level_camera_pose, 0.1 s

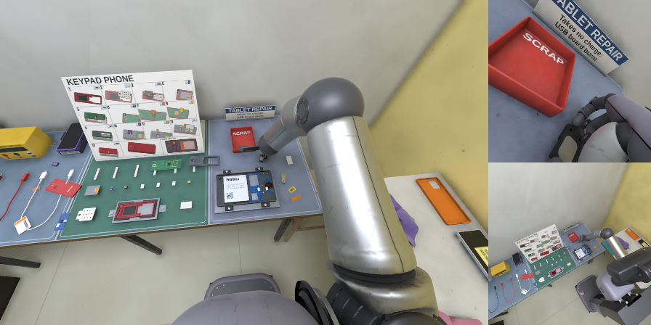R 70 617 471, -8 100 -1, 20 2 98, 29, tips 13 11 91, 13 67 91, 5 38 53, -9 36 47. Base. Camera 1442, 0 82 57, 100 0 0
R518654368492600499520502598029t500500500i500500500m500500500r500500500 B500500500

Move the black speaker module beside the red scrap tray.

R518652368492600499520502598031t500498500i500503500m500499504r500499504
